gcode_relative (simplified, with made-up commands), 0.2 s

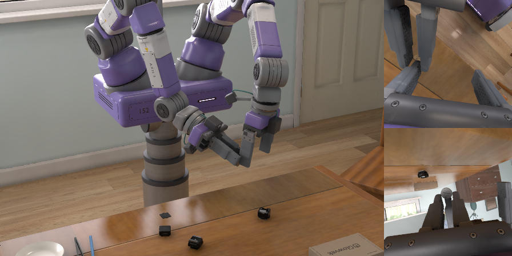R 546 -22 101, 78 45 -44, -50 87 0, 19. L 539 34 93, -15 -9 -99, -50 86 0, 94. Camera 1715 -679 691, -85 39 -36, 42 91 -2

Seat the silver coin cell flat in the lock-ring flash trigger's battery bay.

T1 G91 G1 X0.3 Y-0.2 Z0.3 A0.0 B0.0 C0.0 S16.2
T2 G91 G1 X-1.2 Y-0.8 Z0.5
